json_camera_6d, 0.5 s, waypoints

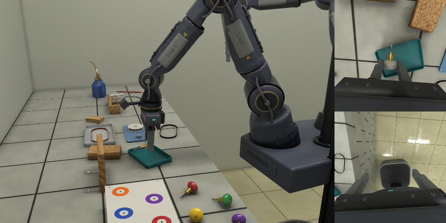R 314 -230 1428, 2 95 32, 93 -13 34, 110. L -59 109 1098, -5 95 30, -21 -31 93, 33. Camera 519, -1 -95 -32
{"right": {"position": [0.314, -0.230, 1.428], "rotation": [-0.361, -0.292, 0.885, 0.932, -0.129, 0.338], "gripper": 0.110}, "left": {"position": [-0.059, 0.109, 1.098], "rotation": [-0.976, 0.019, -0.218, -0.213, -0.307, 0.928], "gripper": 0.033}}

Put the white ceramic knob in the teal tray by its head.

{"right": {"position": [0.314, -0.230, 1.428], "rotation": [-0.361, -0.293, 0.885, 0.932, -0.128, 0.338], "gripper": 0.110}, "left": {"position": [-0.043, 0.109, 1.130], "rotation": [-0.977, 0.080, -0.197, -0.213, -0.310, 0.927], "gripper": 0.027}}
